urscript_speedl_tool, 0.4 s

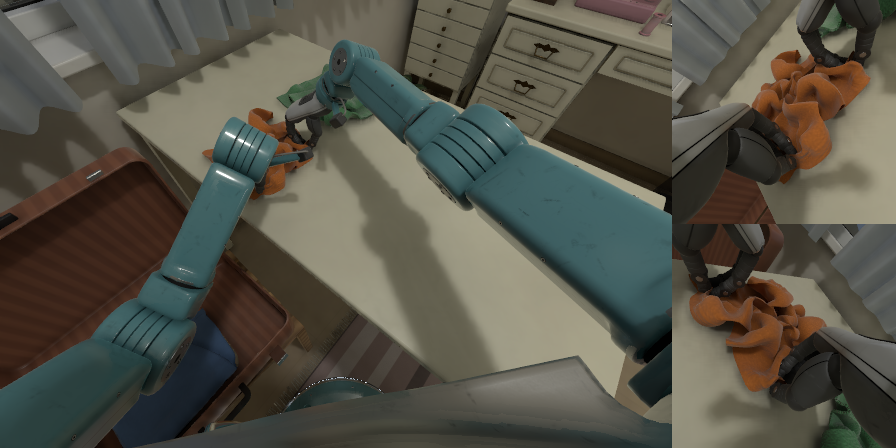R -69 460 507, 1 100 -1, -94 1 35, 3, tips 16 40 122, 21 57 124, 4 61 124. L -164 461 378, 0 100 0, 55 0 -84, 0, tips 15 -44 122, 22 -54 124, 3 -53 123. Base. Head -10 58. Camera 1254, 0 85 53, 100 0 0

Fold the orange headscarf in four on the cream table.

speedl(in_tool([-0.001, 0.001, 0.009, 0.00, 0.00, 0.00]), a=5) # right
rq_move(255) # right
set_thumb([-0.001, -0.010, 0.004]) # right
set_index([0.001, 0.004, 0.002]) # right
set_middle([0.000, -0.001, 0.000]) # right
speedl(in_tool([0.000, 0.000, 0.000, 0.00, 0.00, 0.00]), a=5) # left
rq_move(255) # left
set_thumb([0.000, 0.000, 0.000]) # left
set_index([0.000, 0.000, 0.000]) # left
set_middle([0.000, 0.000, 0.000]) # left
set_base([0.000, 0.000, 0.000])
set_head([0.00, 0.00])
